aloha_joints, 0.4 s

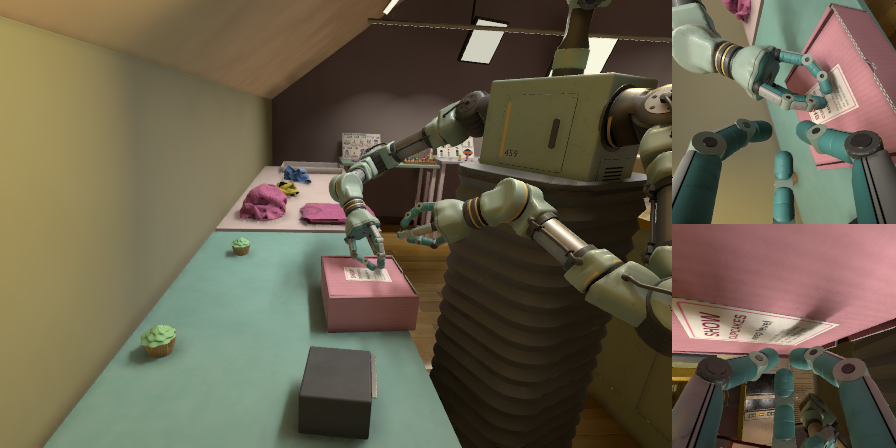R joints 34 57 -56 111 -98 64 43, 386 -155 119, -2 74 -67, -87 32 38, 12, tips 0 -14 147, 12 7 146, -12 7 147. L joints 38 30 -68 137 45 -66 75, 363 -80 224, 35 -82 -46, -63 16 -76, 26, tips 0 21 147, 18 -11 147, -18 -10 146. Torso joints 464. Base. Camera 867 526 480, -44 -84 -30, -89 45 4
[0.666, 0.521, -1.187, 2.396, 0.787, -1.152, 1.310, 0.18, 0.000, 0.021, 0.147, 0.018, -0.011, 0.147, -0.018, -0.010, 0.146, 0.597, 0.996, -0.974, 1.930, -1.710, 1.119, 0.745, 0.08, 0.000, -0.014, 0.147, 0.012, 0.007, 0.146, -0.012, 0.007, 0.147, 0.464, 0.000, 0.000, 0.000]

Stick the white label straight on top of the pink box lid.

[0.666, 0.521, -1.187, 2.394, 0.788, -1.151, 1.309, 0.18, 0.000, 0.021, 0.147, 0.019, -0.011, 0.147, -0.018, -0.011, 0.146, 0.564, 0.982, -0.985, 1.904, -1.713, 1.092, 0.718, 0.09, 0.000, -0.014, 0.147, 0.012, 0.007, 0.147, -0.012, 0.007, 0.147, 0.464, 0.000, 0.000, 0.000]
